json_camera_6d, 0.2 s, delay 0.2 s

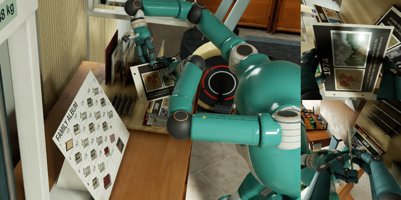R -1 -145 1917, 29 96 -6, -41 18 89, 4, tips 0 -12 145, 12 9 146, -12 10 146. L 60 -85 1943, -42 18 89, 28 96 -6, 126, tips 0 81 141, 12 -82 141, -12 -82 141. Base. Camera 1104, 5 -85 -53
{"right": {"position": [-0.001, -0.145, 1.917], "rotation": [-0.864, 0.230, -0.447, -0.412, 0.183, 0.892], "gripper": 0.004, "thumb": [0.000, -0.012, 0.145], "index": [0.012, 0.009, 0.146], "middle": [-0.012, 0.010, 0.146]}, "left": {"position": [0.060, -0.085, 1.943], "rotation": [0.861, -0.224, 0.456, 0.278, 0.959, -0.056], "gripper": 0.126, "thumb": [0.000, 0.081, 0.141], "index": [0.012, -0.082, 0.141], "middle": [-0.012, -0.082, 0.141]}, "base": [0.000, 0.000, 0.000]}

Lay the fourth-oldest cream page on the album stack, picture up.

{"right": {"position": [-0.002, -0.149, 1.918], "rotation": [-0.865, 0.230, -0.446, -0.412, 0.183, 0.893], "gripper": 0.013, "thumb": [0.000, -0.016, 0.145], "index": [0.012, 0.016, 0.147], "middle": [-0.012, 0.016, 0.147]}, "left": {"position": [0.060, -0.085, 1.943], "rotation": [0.862, -0.223, 0.455, 0.278, 0.959, -0.057], "gripper": 0.126, "thumb": [0.000, 0.062, 0.148], "index": [0.012, -0.067, 0.147], "middle": [-0.012, -0.067, 0.146]}, "base": [0.000, 0.000, 0.000]}
